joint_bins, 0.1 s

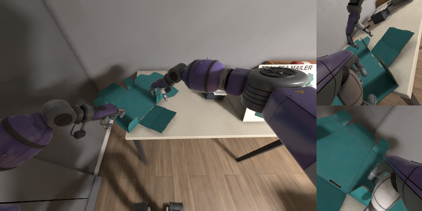R joints 106 20 -101 67 88 -36 -8, 628 -2 65, 5 -4 -100, 58 81 0, 80, tips 15 -9 124, 21 88 125, 4 86 125, -12 86 122. L joints 36 64 -26 123 62 -49 -2, 435 200 81, 9 -8 -99, -73 67 -12, 27, tips 17 -18 106, 16 -76 108, 6 -43 74, -10 -40 66. Torso joints 424. Base. Head 0 50. Camera 166 0 521, 64 0 -77, 0 -100 0

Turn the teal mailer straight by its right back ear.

128 127 128 127 128 128 128 161 128 132 128 128 125 128 128 125 128 128 125 128 128 128 128 128 128 128 128 72 128 128 128 128 128 128 128 128 128 128 128 128 128 128 128 128 128 128
